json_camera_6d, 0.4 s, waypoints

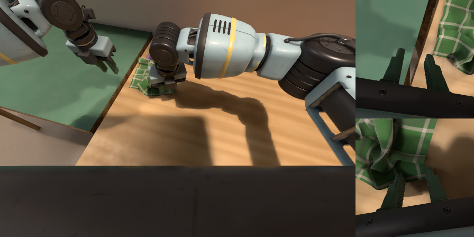R -38 -111 517, -6 29 95, 97 -21 13, 34. L -242 -176 481, 4 29 96, 98 19 -10, 33. Base. Head 0 62. Camera 1221, 0 -47 -88
{"right": {"position": [-0.038, -0.111, 0.517], "rotation": [-0.242, -0.931, 0.272, 0.968, -0.215, 0.126], "gripper": 0.034}, "left": {"position": [-0.242, -0.176, 0.481], "rotation": [0.206, -0.938, 0.279, 0.978, 0.186, -0.097], "gripper": 0.033}, "base": [0.000, 0.000, 0.000], "head": [0.000, 1.080]}

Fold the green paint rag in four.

{"right": {"position": [-0.038, -0.109, 0.522], "rotation": [-0.241, -0.931, 0.272, 0.968, -0.213, 0.129], "gripper": 0.031}, "left": {"position": [-0.241, -0.176, 0.480], "rotation": [0.206, -0.938, 0.279, 0.978, 0.186, -0.097], "gripper": 0.033}, "base": [0.000, 0.000, 0.000], "head": [-0.001, 1.080]}
